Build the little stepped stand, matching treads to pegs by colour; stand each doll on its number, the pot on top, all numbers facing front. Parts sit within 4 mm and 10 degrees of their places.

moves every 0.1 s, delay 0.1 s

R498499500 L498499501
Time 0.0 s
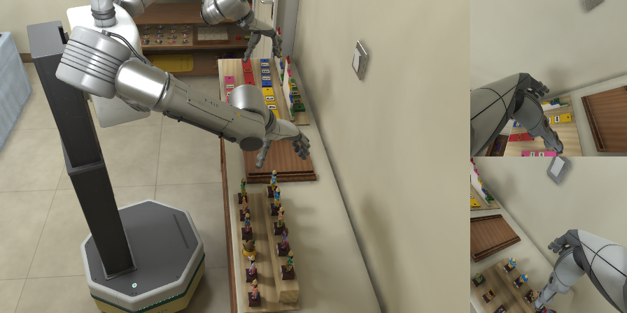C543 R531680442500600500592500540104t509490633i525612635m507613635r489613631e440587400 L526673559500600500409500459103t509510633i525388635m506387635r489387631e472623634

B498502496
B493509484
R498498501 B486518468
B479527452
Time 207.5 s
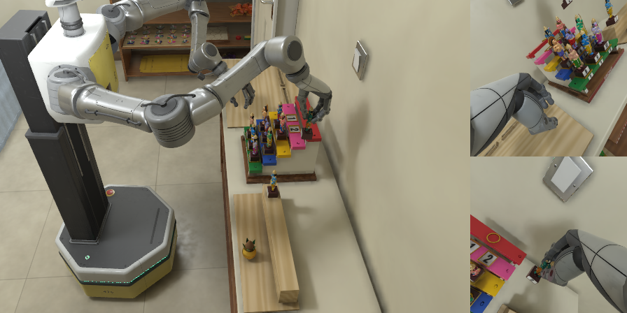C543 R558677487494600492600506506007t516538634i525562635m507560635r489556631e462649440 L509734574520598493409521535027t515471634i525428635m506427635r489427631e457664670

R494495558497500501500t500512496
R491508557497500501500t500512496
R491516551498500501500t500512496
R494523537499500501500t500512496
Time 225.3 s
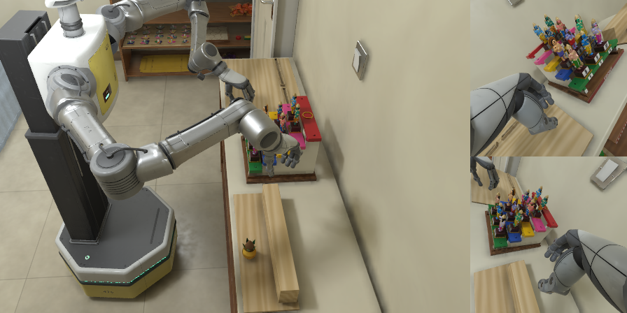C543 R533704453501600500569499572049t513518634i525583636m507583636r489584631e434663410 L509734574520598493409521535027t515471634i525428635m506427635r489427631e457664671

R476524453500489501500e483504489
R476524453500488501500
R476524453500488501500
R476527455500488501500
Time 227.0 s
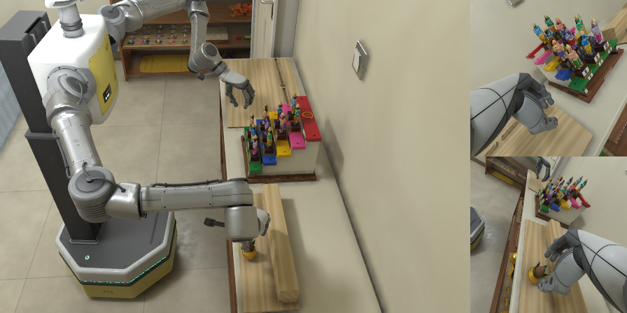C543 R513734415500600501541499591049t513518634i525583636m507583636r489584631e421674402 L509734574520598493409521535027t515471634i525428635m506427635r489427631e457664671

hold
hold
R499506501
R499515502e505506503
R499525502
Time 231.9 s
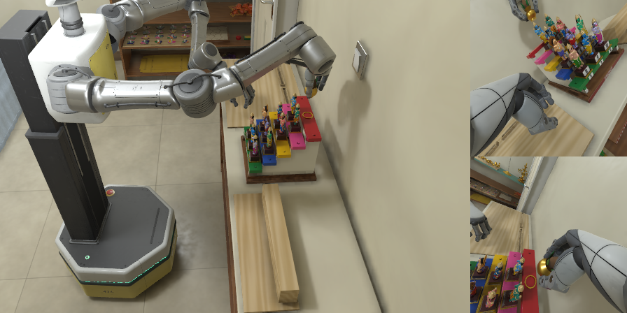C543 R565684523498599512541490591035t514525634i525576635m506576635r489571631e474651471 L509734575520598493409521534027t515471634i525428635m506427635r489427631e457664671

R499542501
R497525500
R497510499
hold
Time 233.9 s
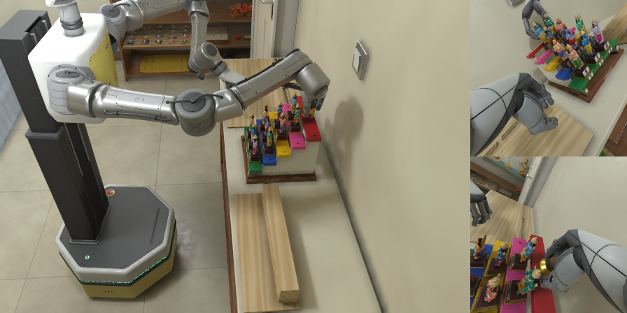C543 R565702523501599511541490591035t514525634i525576635m506576635r489571631e474664467 L509734574520598493409521535027t515471634i525428635m506427635r489427631e457664671

R498501502492500499500
R497501503492500499500
R497501502494500499500
hold
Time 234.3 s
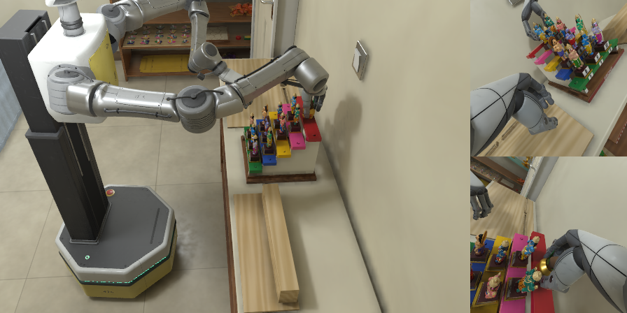C543 R565703524502600501541498591035t514525634i525576635m506576635r489571631e475662469 L509734574520598493409521534027t515471634i525428635m506427635r489427631e457664671

hold
Rt500507498i500496499
R498500500t500502500i500499500m500499500
Rt500499500i500501500m500501500
R498499499r500501500 L498497500t500502500i500498500m500498500r500498500
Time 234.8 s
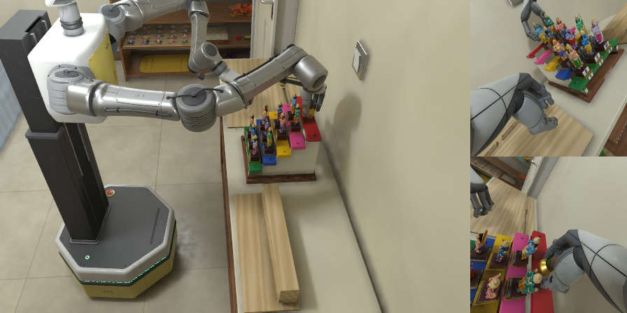C543 R565703524503600498541500591036t514524634i525576635m506576635r489571631e475662469 L509734574520598493409521535027t515471634i525428635m506427635r489427631e457664671

Ri500501500m500501500r500502500 L496488504500500501500t499506500i500494500m500495500r500495500
Rt500499500i500501500m500502500 L494476509501501502500t500502500i500498500m500499500r500498500
Rt500497500i500503500m500503500r500504500 L490463517501501503500t499503500i500497500m500497500r500497500
R498497500t499494500i500506500m500506500r500508500 L486458523502500504500t499505500i500495500m500494500r500495500e476458517
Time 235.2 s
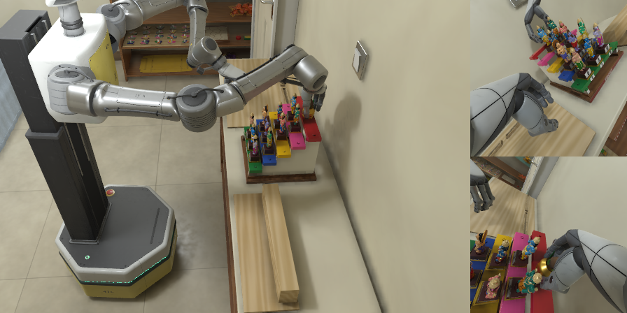C543 R565703524502600498541500591039t514522634i525578635m506579635r489572631e475662469 L507728577518598493408519535034t514475634i525424635m506424635r489423631e455660673

R498489500t499495500r500510500 L487467521502500504500t499509500i500491500m500491500r500491500
R498479499t500497500r500509500 L491481515501500503500t498511500i500489500m500489500r500489500
R498471499r500505500 L495493508t498511500i500489500m500489500r500489500
R498467499 Lt499509500i500491500m500491500r500491500
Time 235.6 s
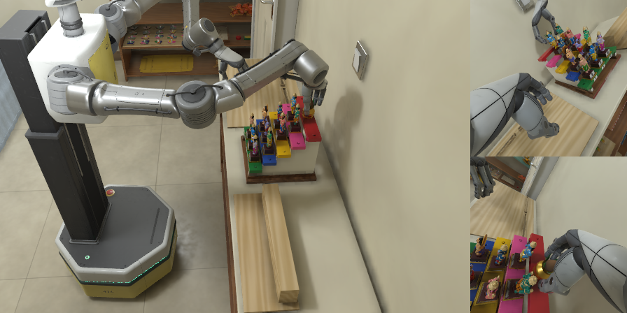C543 R565698524502600499541500591050t513518634i525584635m507584635r489583632e475660470 L503716585513599494408514536055t513485634i525413636m506413635r488413631e446647679

R497462495500501500500t500499500i500502500m500502500r500502500 L499499500
R494460489500502500500m500501500
R487466476500506500500t499496500i500505500m500504500r500505500e493483476
R478475465501510501500t500498500i499501500m500501500r500501500e486490452
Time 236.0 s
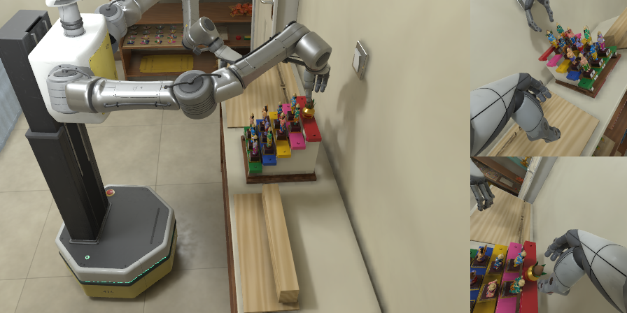C543 R564682521502600498543500590052t513517634i525585635m507585635r489586631e474652471 L503716586513599494408514535068t512491634i525407636m506406635r488406631e445647680

R468486459501513501500t499496500i499503500m500504500r500504500
R461493461501514501500t500499500i500501500m500501500r500501500
R455497465501515501500t499496500i500504500m500505500r500504500
R453498468501516501500t499495500i500505500m500505500r500505500
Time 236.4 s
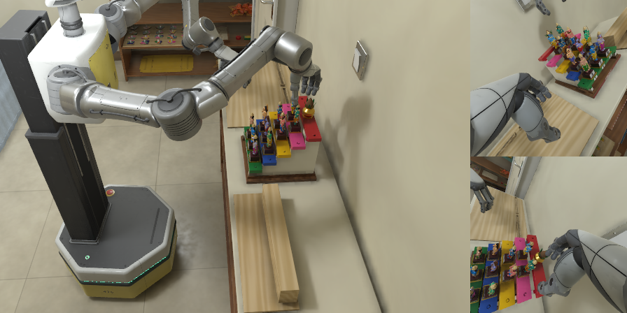C543 R551677506502600499559500581059t512513634i525588635m507588635r489589632e465649446 L503716585513599495408514536069t512492634i525406636m506406635r488406631e445647680

R452498468501516501500
R454498467501516501500e461494455
R456498464501516501500m500501500e460492460
R460497461501516502500e460493465
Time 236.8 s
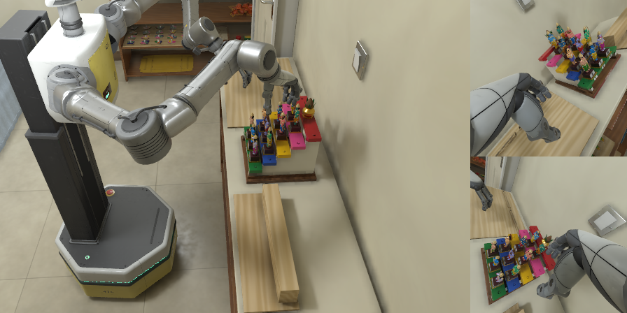C543 R532676493502600499576499565068t512509634i525593635m507593635r489594632e449648424 L503716585513599494408514535069t512492634i525406636m506406635r488406631e445647680

R465496458501516502500e459493469
R470496456500516501500
R478499464500513501500
R485503475500509501500
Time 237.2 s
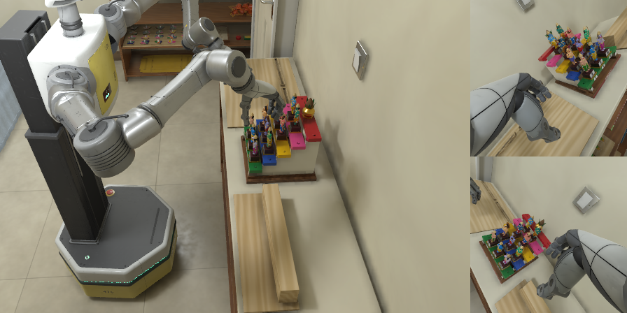C543 R518675476501600500589499546069t512508634i525593635m507594635r489594632e430645410 L503716585513599495408514535069t512492634i525406636m506406635r488406631e445647680

R493504488
R497501496
hold
hold
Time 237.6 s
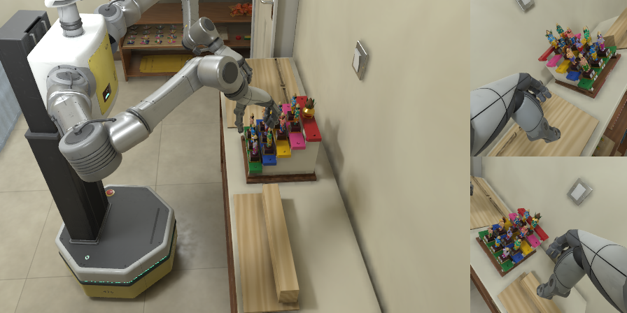C543 R516676471500600500591500541069t512508634i525593635m507594635r489594632e424644407 L503716585513599495408514535069t512492634i525406636m506406635r488406631e446647680

hold
R499499501500501500500
hold
R499499501500500500500
R499499500
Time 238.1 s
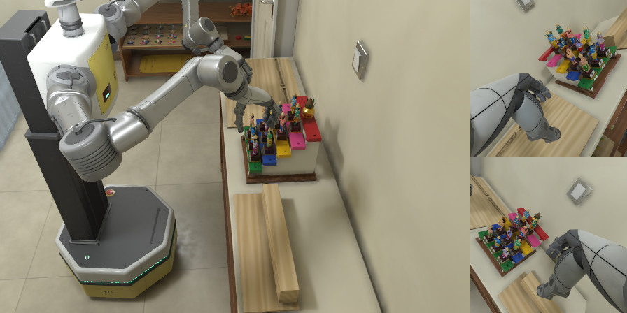C543 R516676471500600500591500541069t512508634i525593635m507594635r489594632e424644407 L503716585513599495408514535069t512492634i525406636m506406635r488406631e446647680

hold
hold
hold
hold
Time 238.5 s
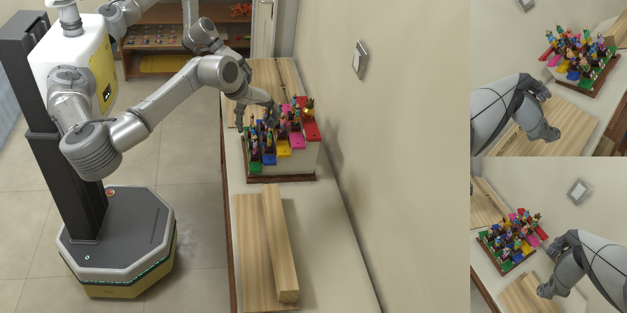C543 R516676471500600500591500541069t512508634i525593635m507594635r489594632e424644407 L503716585513599495408514535069t512492634i525406636m506406635r488406631e446647680

hold
hold
hold
hold
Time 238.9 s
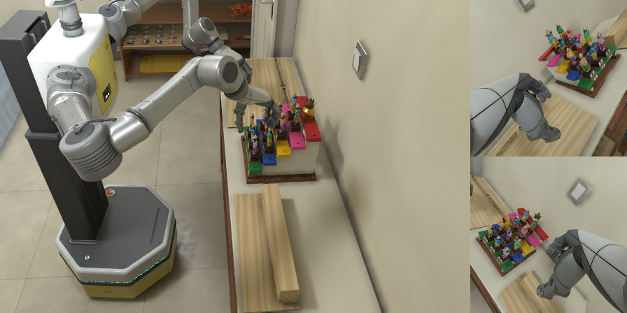C543 R516676471500600500591500541069t512508634i525593635m507594635r489594632e424644407 L503716585513599495408514535069t512492634i525406636m506406635r488406631e446647680

done
